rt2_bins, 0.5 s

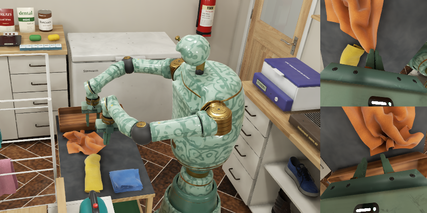R 516 -251 68, 1 5 -100, 100 -3 1, 40. L 475 -70 74, 8 0 -100, -99 -9 -8, 2. Base. Camera 712 1371 1132, -28 -82 -50, -96 28 8

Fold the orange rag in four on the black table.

0 128 131 105 121 126 122 163 128 128 128 128 128 128 255 128 128 128
